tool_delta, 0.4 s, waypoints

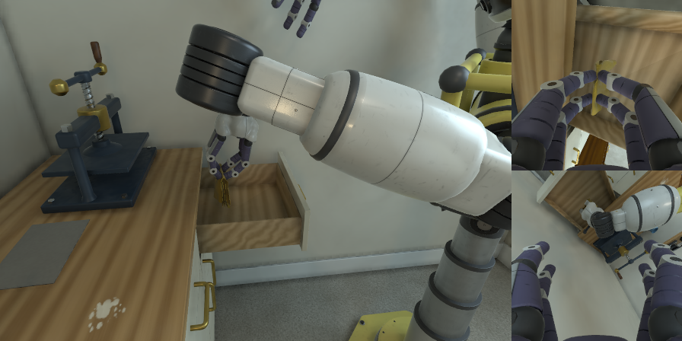R 87 -10 1030, -56 82 -9, -41 -36 -84, 202, tips 29 -117 235, 29 116 235, -29 116 235, -29 -116 235. L -129 501 969, -33 94 3, 91 31 28, 0, tips 30 14 235, 29 -12 236, -29 -17 234, -29 9 232. Camera 1350, -1 46 89, 100 1 0

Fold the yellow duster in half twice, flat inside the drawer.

R500500500t500500500i500500500m500500500r500500500 L502487521520504514499t500491497i500514494m500505498r500497499
